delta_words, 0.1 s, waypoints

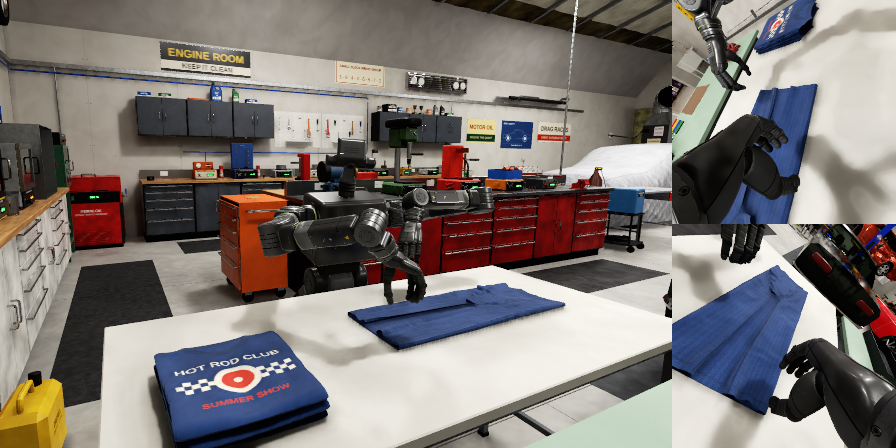R 169 364 1039, 0 100 0, 89 0 46, 45, tips 15 17 124, 21 77 125, 4 77 125, -13 77 121, -27 79 109. L 231 354 1354, 3 99 10, 33 -10 94, 51, tips 15 -14 124, 21 -80 125, 4 -80 125, -13 -80 122, -28 -83 109. Base. Camera 1287, 0 16 99, 100 -1 0

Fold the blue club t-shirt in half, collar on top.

R right 2 down 4 tipaway 0 open 7t500496500i500504500m500503500r500504500l500504500 L left 19 down 10 near 29 tipnear 1 cw 7 tipleft 1 open 1t500500500i500500500m500500500r500500500l500500500 B500501500
